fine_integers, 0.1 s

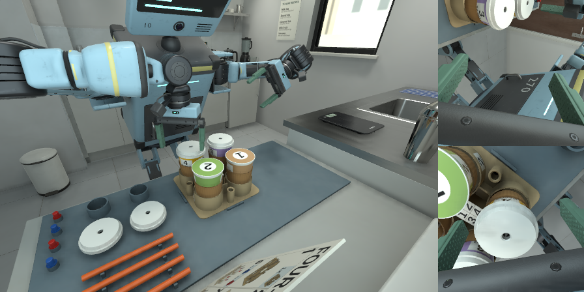R 406 -115 173, 0 0 -100, -68 -73 0, 110. L 381 207 276, -16 -83 -54, -23 -50 84, 97. Base. Camera 883 -322 446, -71 51 -48, 58 82 1
40581,-11481,17315,-29205,11499,30,10966,38078,20719,27567,21076,-3461,-357,9705,0,0,0

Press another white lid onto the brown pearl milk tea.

42667,-16423,16715,-29225,11504,33,10966,38071,20621,27555,21086,-3465,-363,9665,-11,-26,1
